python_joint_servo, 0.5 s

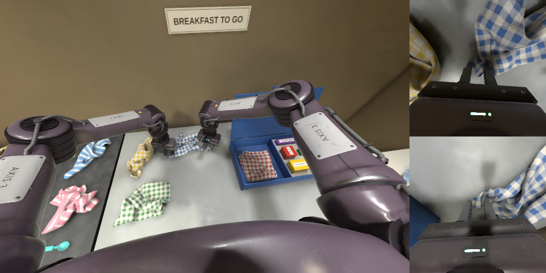R joints 89 11 -125 66 -56 12 0, 552 -92 14, 1 0 -100, 50 87 1, 27. L joints 83 21 -112 69 -64 2 126, 544 135 14, 0 0 -100, -25 -97 0, 26. Torso joints 764. Base. Head -8 52. Camera 130 -10 668, 61 -9 -79, -14 -99 0
right.servo_j([1.551, 0.185, -2.188, 1.157, -0.977, 0.211, 0.001])
right.gripper.move(0.027)
left.servo_j([1.447, 0.363, -1.963, 1.208, -1.118, 0.035, 2.194])
left.gripper.move(0.026)
torso.move(0.764)
base.move(0.000, 0.000, 0.000)
head.move(-0.139, 0.906)

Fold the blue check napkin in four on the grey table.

right.servo_j([1.547, 0.184, -2.189, 1.155, -0.977, 0.211, -0.002])
right.gripper.move(0.019)
left.servo_j([1.441, 0.364, -1.961, 1.201, -1.114, 0.047, 2.186])
left.gripper.move(0.021)
